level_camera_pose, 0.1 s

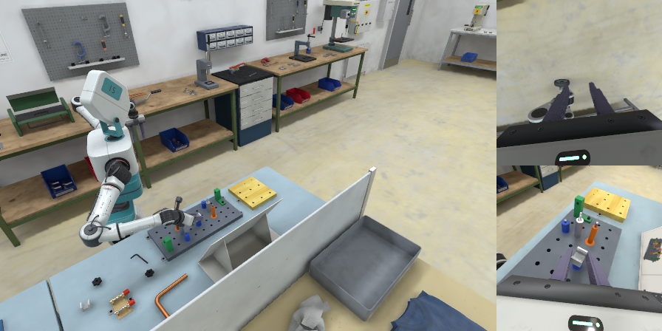R -289 1066 1096, 36 65 67, 88 -1 -47, 36. L -809 964 1807, 0 100 0, 82 0 58, 50. Base. Camera 1147, -1 56 83, 100 2 0
R428767524536565567588499453036 L298741702500600500582500558050 B500500500

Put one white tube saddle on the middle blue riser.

R428767524536565567588499452000
